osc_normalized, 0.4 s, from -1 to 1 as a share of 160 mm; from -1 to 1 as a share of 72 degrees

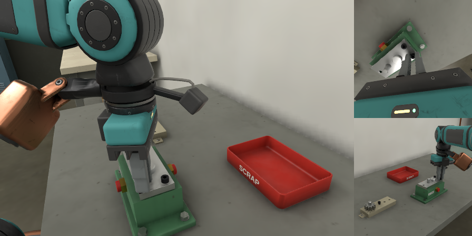R 381 -353 90, 0 0 -100, -58 -82 0, 12. Camera 279 -635 323, 47 78 -42, 84 -54 -7

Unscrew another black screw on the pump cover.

[0.003, 0.001, 0.002, 0.000, 0.000, 0.610, 1.00]
